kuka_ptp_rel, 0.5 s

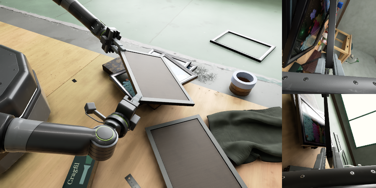R joints 59 -22 17 78 -61 5, 555 287 201, -10 97 -23, 27 25 93, 15. L joints -40 65 91 14 42 -30, 348 519 196, 91 -39 -16, 27 26 93, 15. Torso joints 17. Camera 771 -75 647, -34 62 -70, 88 48 0

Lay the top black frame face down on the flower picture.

R: PTP_REL {A1 0.22, A2 -0.05, A3 -0.92, A4 0.51, A5 0.49, A6 -0.82}
R: GRIP(39.8)
L: PTP_REL {A1 0.45, A2 -0.59, A3 -0.56, A4 -1.10, A5 0.17, A6 0.70}
L: GRIP(0.0)
